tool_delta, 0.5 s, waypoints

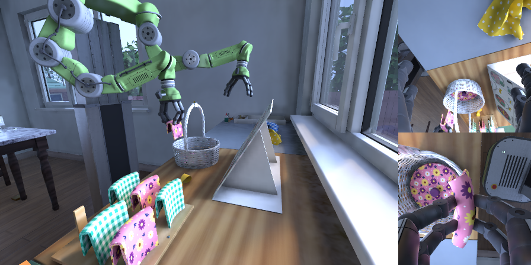R -123 147 813, 7 100 -3, -93 8 36, 14, tips 18 -14 145, 18 16 146, -18 15 146, -18 -15 145. L 218 47 1078, -17 97 -20, 75 0 -66, 126, tips 18 74 147, 18 -74 147, -18 -74 147, -18 74 147. Base. Camera 328, -1 24 97, 100 4 0

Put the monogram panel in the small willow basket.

R476503506499500501486t500529483i500457471m500457470r500542473 L499500500 B500500500
